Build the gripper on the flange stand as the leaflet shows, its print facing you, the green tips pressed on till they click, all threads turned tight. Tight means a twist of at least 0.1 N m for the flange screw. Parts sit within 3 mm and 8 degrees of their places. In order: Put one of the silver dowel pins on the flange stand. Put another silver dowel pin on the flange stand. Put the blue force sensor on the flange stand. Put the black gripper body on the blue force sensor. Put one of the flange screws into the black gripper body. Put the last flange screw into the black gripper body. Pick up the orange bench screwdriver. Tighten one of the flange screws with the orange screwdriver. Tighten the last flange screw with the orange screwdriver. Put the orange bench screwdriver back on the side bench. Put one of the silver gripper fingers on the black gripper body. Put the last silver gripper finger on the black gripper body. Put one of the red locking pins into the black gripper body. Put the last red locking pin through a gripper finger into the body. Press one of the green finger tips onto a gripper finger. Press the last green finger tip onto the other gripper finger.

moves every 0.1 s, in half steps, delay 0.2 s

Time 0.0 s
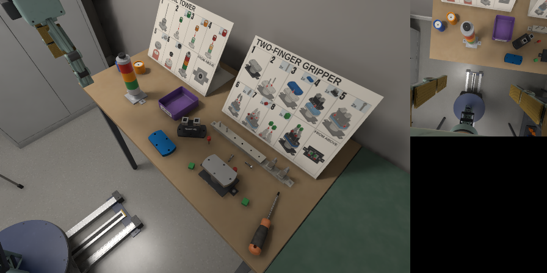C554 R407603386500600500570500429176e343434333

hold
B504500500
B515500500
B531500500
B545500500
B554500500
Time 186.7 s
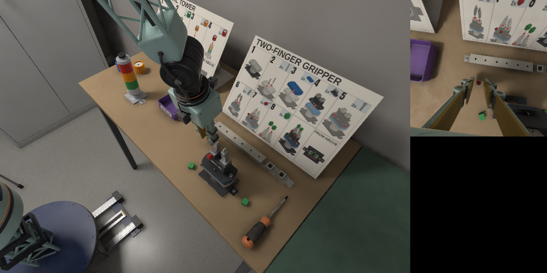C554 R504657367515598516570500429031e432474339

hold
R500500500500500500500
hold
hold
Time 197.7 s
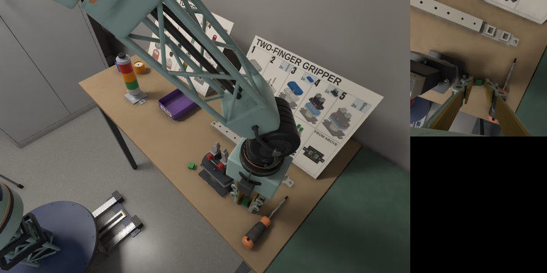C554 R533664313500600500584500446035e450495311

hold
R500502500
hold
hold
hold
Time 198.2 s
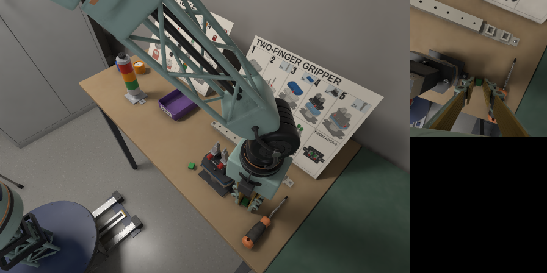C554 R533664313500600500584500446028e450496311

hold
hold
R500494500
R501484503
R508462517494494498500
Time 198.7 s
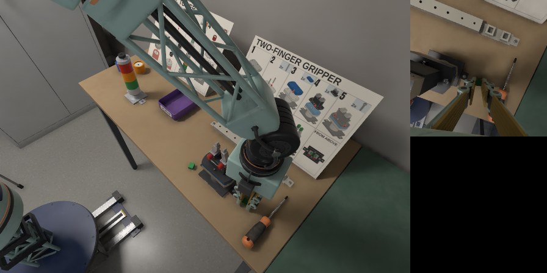C554 R533664313500600500584500446017e450496311

R518438534486484496500
R529408565471470496500
R539390586458458497500
R535386596443454495500
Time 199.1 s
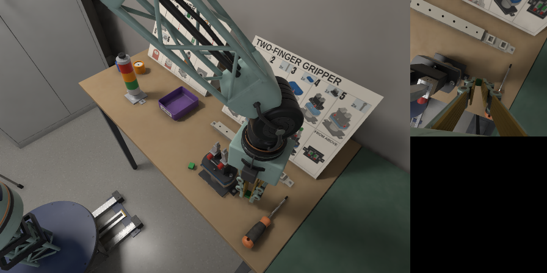C554 R535657316502600497587497450017e448491315

R526392592438454493500
R510406578432456490500
R496412566430458490500
R479428550428458491500
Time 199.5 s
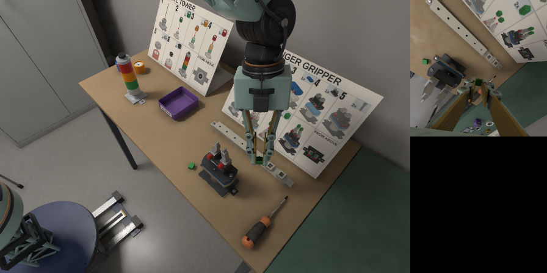C554 R541633336512592463598482487017e440485339

R463440534425458492500
R447454523424456494500
R429466509424456495500
R415478496426454499500
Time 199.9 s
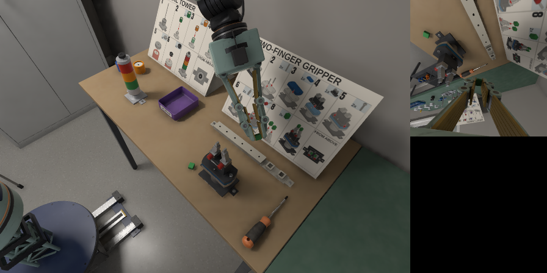C554 R535619345533566432594480526017e431483362

R405494483431452503500
R405506477440456507500
R427516477457468508500
R451520483473484506500
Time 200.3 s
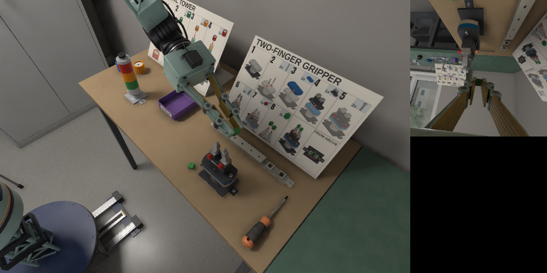C554 R517615343560531426577501563017e423483377

R476518490488496503500
R493512495
R501506498
hold
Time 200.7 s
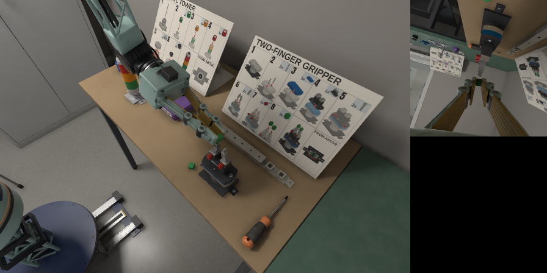C554 R508618340569521430568514572017e423487382

hold
hold
hold
R500504500
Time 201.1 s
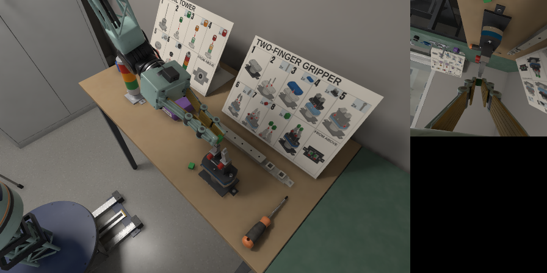C554 R509619340568522430569514571017e424487382

R500508500
hold
R500504500
hold
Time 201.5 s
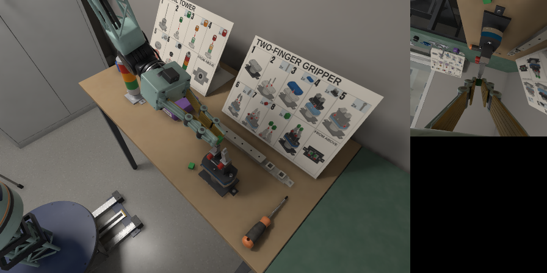C554 R509620340568522430569514571017e424488382

R498502499
hold
R497502501500500496500
R497502501498500484500
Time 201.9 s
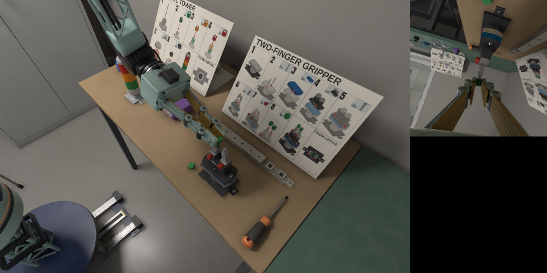C554 R508620340568522430569514571017e424488382

R496506500494500473500
R497508501492500468500
R497508501490502467500
R499508502492502477500
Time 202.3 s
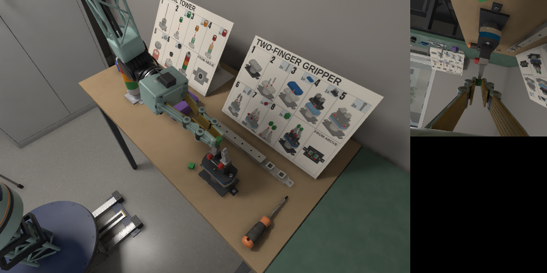C554 R508621340570513430570507571017e426493385

R499508502495500487500
hold
hold
hold
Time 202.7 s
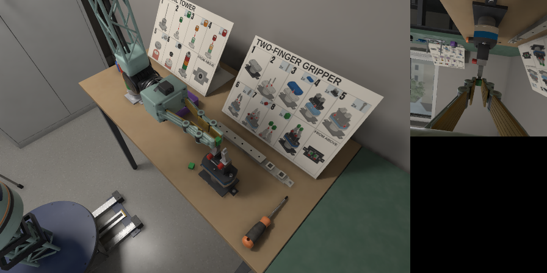C554 R508622340570500429571500570017e431505389

hold
R499506502
R499512502
R500514500
R500514500
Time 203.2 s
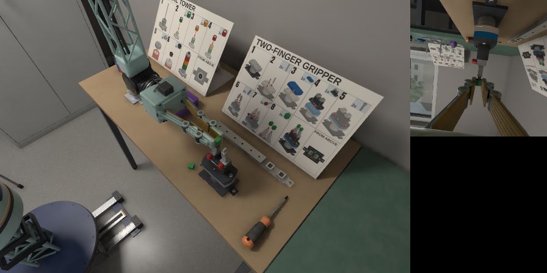C554 R507622340570500429571500570017e431506389

R500514500
R499516502
hold
hold
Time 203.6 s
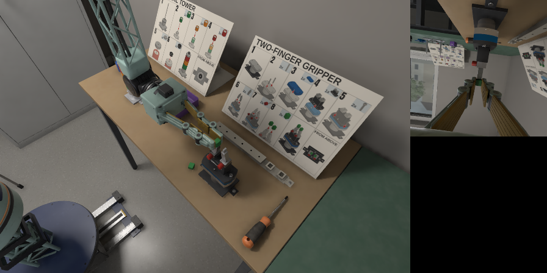C554 R507624340570499429571500570017e432509390

hold
R500500500500500500500
hold
hold
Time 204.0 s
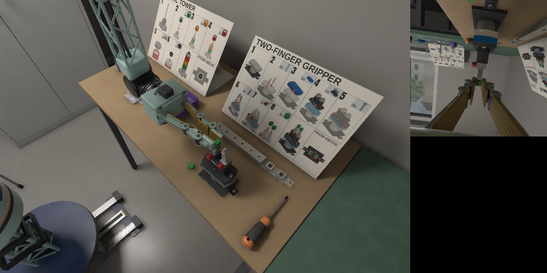C554 R507625340570499429571499570017e433509390

hold
R502502501500500500513
hold
hold
hold
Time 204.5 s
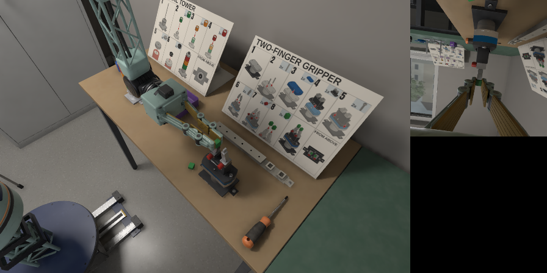C554 R508625340570499429571499570017e433509390

hold
hold
R500496500
R497486501501500503500
R496474505503500503500
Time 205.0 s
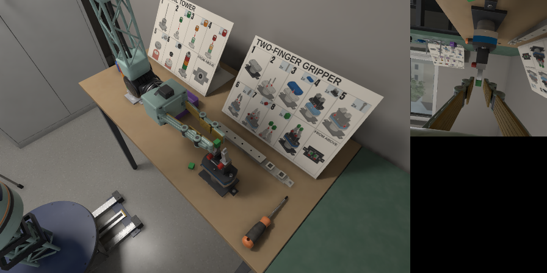C554 R508625340570499429571499570030e433509390

R493454512506504502500
R491446520511512500506
R486464533523528501500
R483498540536544502500
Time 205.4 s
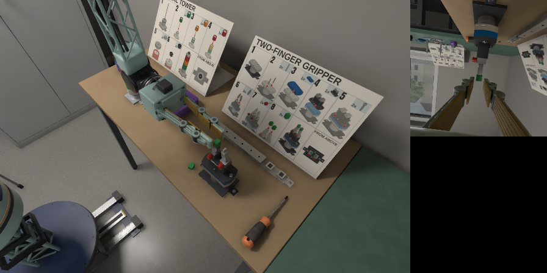C554 R507620341570501429571499570030e429503389

R478532541547554507500
R474554530557558509500
R470570515564558512500
R466582503570560515500
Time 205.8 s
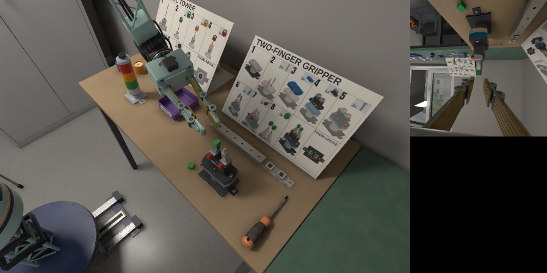C554 R503618349549519415587488547030e422494391

R462590486569560517500
R461594475567560516500
R466586472557550514500
R475568476542538509500
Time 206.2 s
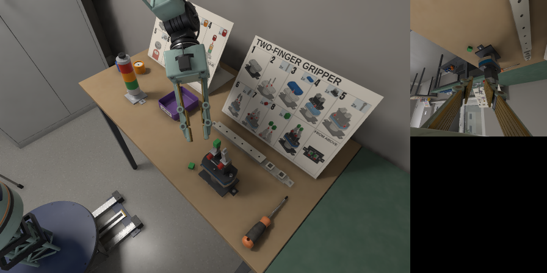C554 R496634350510558419599485501036e427490381

R485546485525522507500
R493526491
R497512497
hold
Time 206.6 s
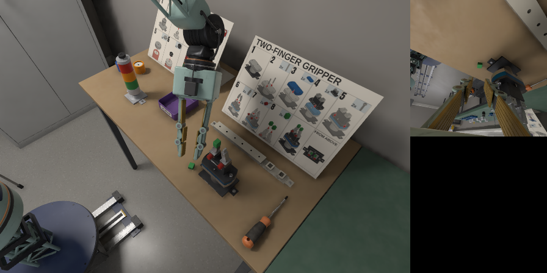C554 R491648346486578439596495471036e435490366

R500502500
hold
R500500500502500501491
hold
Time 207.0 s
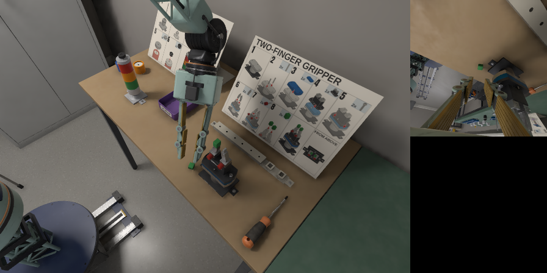C554 R490649345485579441595496470036e435491365

R501504498
R500508500
R500514500
R500516500
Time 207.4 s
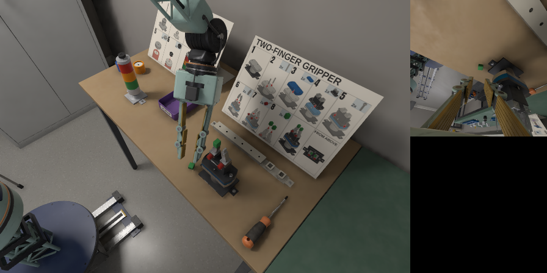C554 R490650345484580442595497470036e435491364

R501520498
R500526500
R500532500
R500534500
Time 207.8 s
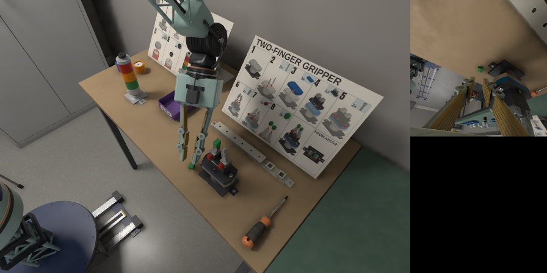C554 R490653345484580441595497470027e437493365

R500536500501500498500
R500532500
R500522500
R500508500
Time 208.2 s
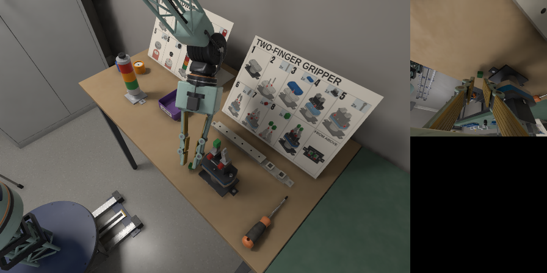C554 R490660345484579441595497470027e439498366

hold
hold
R500500500500500500473
hold
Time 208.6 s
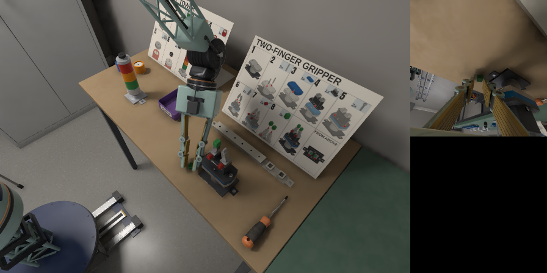C554 R490663345485580441595496470027e440500366

hold
hold
hold
hold
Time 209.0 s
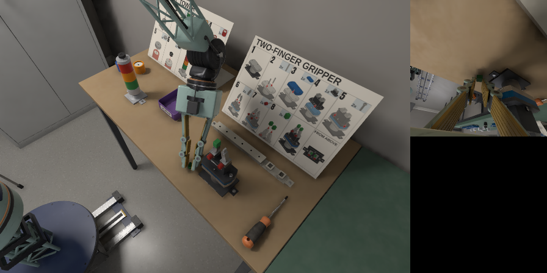C554 R490663345485580441595496470019e440500366

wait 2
R500492500
R501480498
R497458488503500503500
R494438473507500509500
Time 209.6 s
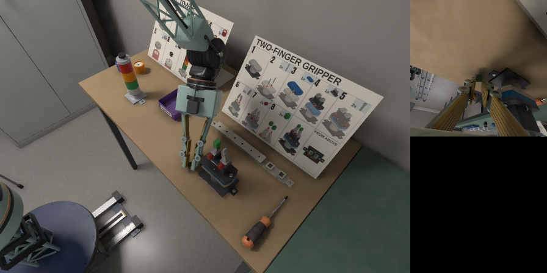C554 R490662345485580441595496470017e440499366

R487418449515500520500
R483408428524500530500
R484404415534500537500
R490406413543498536500
